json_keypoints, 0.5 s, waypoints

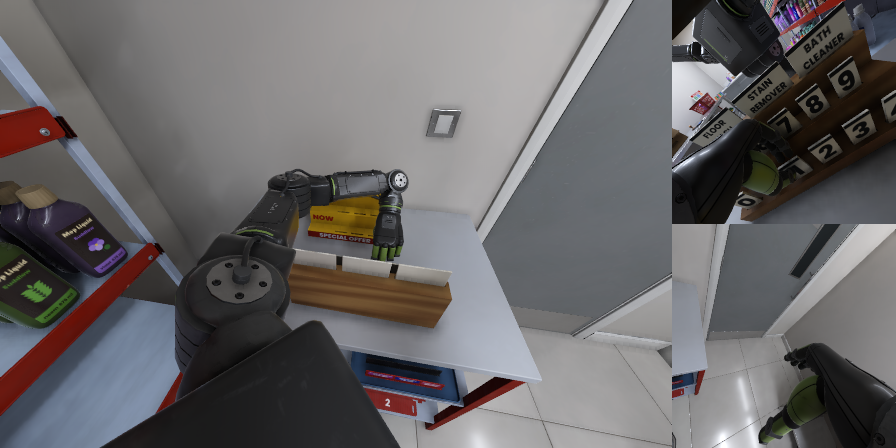R 406 -229 500, 0 0 -100, 100 0 0, 96, tips 15 -12 123, 21 106 124, 4 106 125, -13 107 122, -28 104 102. L 390 349 83, -14 -14 -98, 68 70 -20, 14, tips 15 -33 124, 24 -61 125, 6 -61 125, -10 -40 66, -22 -39 60. Base. Head 57 41. Camera 69 71 579, 41 63 -66, 84 -55 0
{"right": {"points": [406.1, -228.5, 620.0, 347.9, -228.5, 500.1, 463.9, -228.6, 499.8], "thumb": [14.9, -12.0, 123.1], "index": [21.1, 105.6, 124.2], "middle": [3.9, 106.3, 125.3], "ring": [-12.6, 106.7, 121.6], "little": [-28.2, 104.3, 102.2]}, "left": {"points": [407.5, 366.8, 200.2, 401.8, 361.2, 79.3, 378.9, 337.6, 86.1], "thumb": [15.3, -32.6, 124.2], "index": [23.6, -61.0, 125.3], "middle": [5.8, -61.3, 125.0], "ring": [-9.7, -40.4, 66.3], "little": [-21.5, -39.2, 59.9]}, "base": [0.0, 0.0, 0.000], "head": [0.991, 0.719]}

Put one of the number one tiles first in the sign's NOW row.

{"right": {"points": [405.4, -228.2, 620.2, 347.3, -228.1, 500.3, 463.3, -228.2, 500.1]}, "left": {"points": [408.1, 366.7, 190.6, 397.3, 356.5, 71.1, 383.7, 342.4, 75.2], "thumb": [15.4, -41.0, 124.2], "index": [23.7, -51.3, 125.5], "middle": [5.8, -52.2, 125.1], "ring": [-9.8, -40.6, 66.1], "little": [-21.3, -39.5, 59.9]}, "head": [0.989, 0.719]}
